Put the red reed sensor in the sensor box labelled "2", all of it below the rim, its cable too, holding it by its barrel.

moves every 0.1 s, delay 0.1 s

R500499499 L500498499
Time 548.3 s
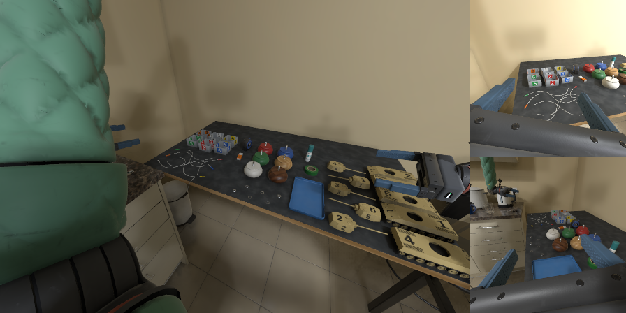C533 R596564338420517558554477581110e672621204 L395566396560516578575523438110e430452346

L505501501499501501500
L513505505498502502500
L525508511496503504500
L535510517494505506500
R501499498 L542511520492506507500
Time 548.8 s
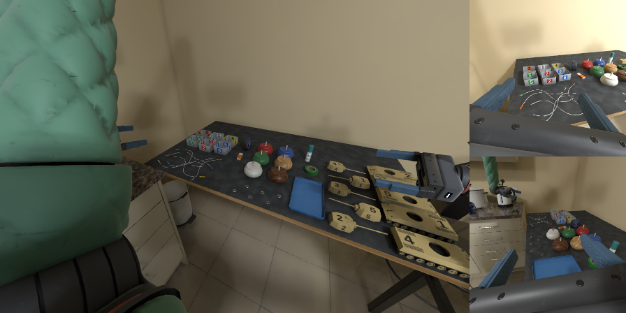C533 R596564338420517558554477581110e672621204 L406570402563525573569523432110e440453349

L544510521492507508500
L546509521492507508500
L546509521491507508460
L545508521491507508460
R499498499 L545507521491508509460e557511499
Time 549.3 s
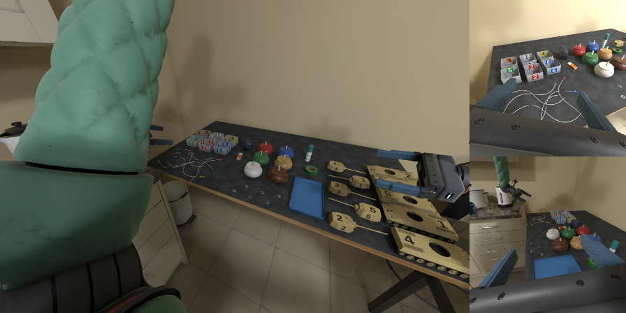C533 R596564338420517558554477581110e671621204 L428575413567544560558521421084e469457351

L546508521491508509466e556513498
L545510521490508509500e555517498
L544512521490508509500e553520499
L543514520490508510500
L542519518490508510500
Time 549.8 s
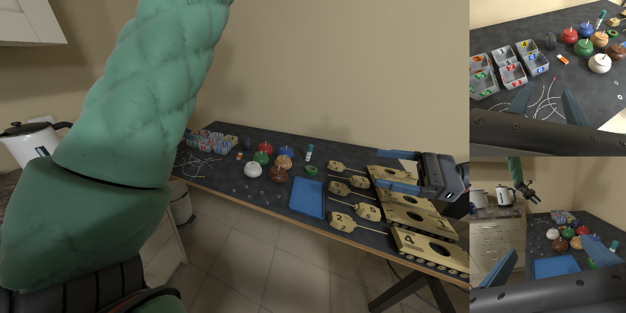C533 R595564337420517558554477581110e671621204 L452582424565565540542514410050e496464349

L539524516489509510500
L535529514489509510500
L529532512490508509500e531534511
L522531508492507507500e523530512
L513523505495505505500
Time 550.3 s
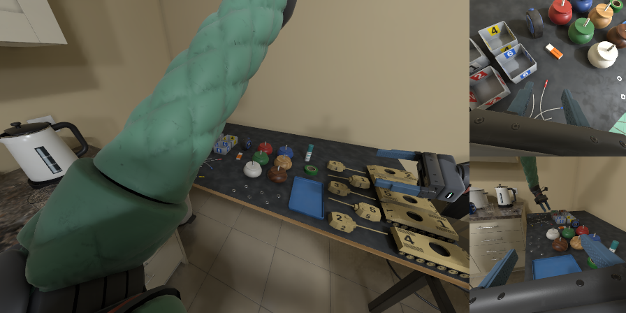C533 R595564337420517558554478581110e671621204 L470597431557580517526502404050e513479352

L506514502497502503500
hold
L499500499500500500500
hold
L498499500
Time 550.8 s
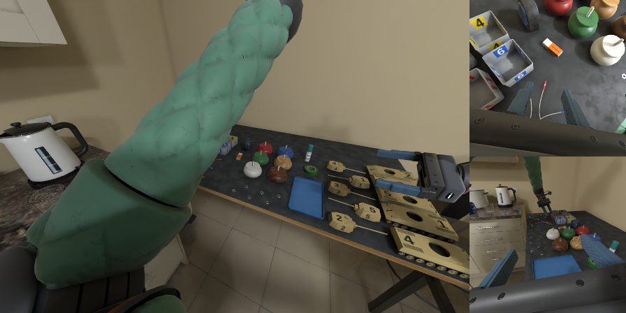C533 R595564337420517558554477581110e671621204 L472601432555582514524500403050e516483354

hold
hold
L497498500
hold
hold
L498499499
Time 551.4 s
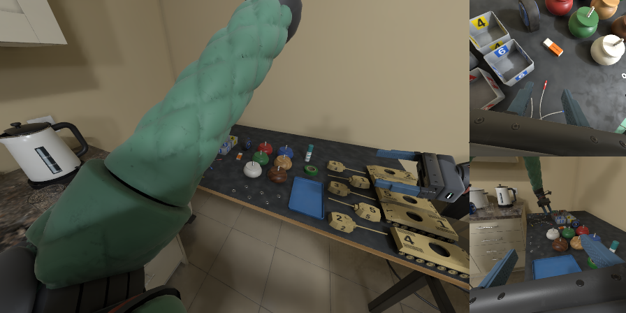C533 R595564337420517558554477581110e671621204 L471601432555582514524500403050e515482354

hold
L498500500500500500463
L502506501500501500500
L506513501500502500500
L510522502500503500500
L513528503500504500500e504522513
L511529502500504500500
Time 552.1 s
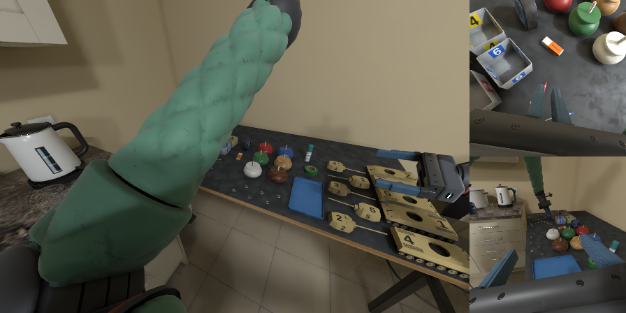C533 R595564337420517558554477581110e671621204 L476610433555583511520500402013e517488357

L508525501
L504521500500502500500
L502515500
L500512500
L499508500
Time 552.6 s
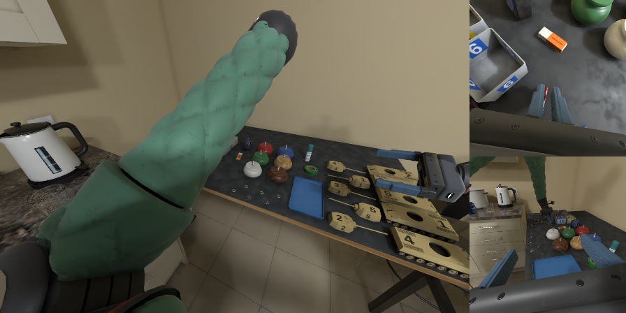C533 R595564337420517558554477581110e671621204 L479620434556583509517500401013e518495361

L499504500
L499501499
hold
hold
L498499500500500499487
